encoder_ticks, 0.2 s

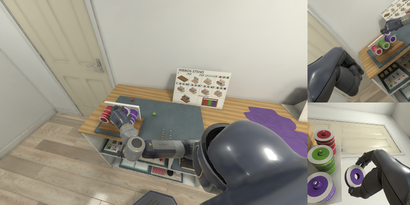R joints 43 30 -96 118 -50 -72 14, 512 -110 218, 76 -54 -36, 65 59 47, 56, tips 15 8 124, 24 79 125, 6 79 125, -10 43 56, -22 42 51. L joints 69 66 -28 87 104 -103 -38, 438 345 348, 24 -35 -91, -52 74 -42, 0, tips 21 -44 80, 18 -47 124, 6 -44 74, -10 -40 66, -22 -39 60. Torso joints 586. Base. Head -33 42. Camera 103 -44 634, 62 -40 -67, -54 -84 0
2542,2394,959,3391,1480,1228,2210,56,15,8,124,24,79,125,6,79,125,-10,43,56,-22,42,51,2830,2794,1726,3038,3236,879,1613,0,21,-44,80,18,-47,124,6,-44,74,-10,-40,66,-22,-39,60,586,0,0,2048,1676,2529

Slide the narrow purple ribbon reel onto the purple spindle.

2565,2345,815,3307,1234,1173,2350,41,15,29,122,23,69,124,6,68,123,-11,43,56,-21,41,52,2829,2795,1726,3037,3236,879,1613,0,21,-44,81,17,-48,124,6,-43,74,-10,-40,66,-22,-39,60,585,0,0,2048,1676,2529
